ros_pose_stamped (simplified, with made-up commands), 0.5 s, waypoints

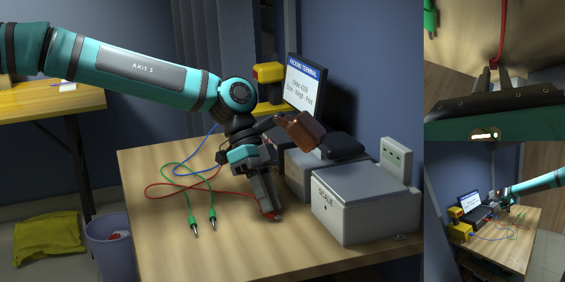R 808 -203 843, 10 -59 -80, 75 58 -33, 20. Camera 500 -1044 1338, 22 90 -37, 96 -27 -9
pose: {position: {x: 0.8079, y: -0.2029, z: 0.8432}, orientation: {x: 0.375, y: 0.871, z: -0.266, w: 0.172}}
gripper: {position: 0.0197}

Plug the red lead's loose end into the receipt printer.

pose: {position: {x: 0.8016, y: -0.2052, z: 0.8387}, orientation: {x: 0.425, y: 0.863, z: -0.131, w: 0.240}}
gripper: {position: 0.0104}
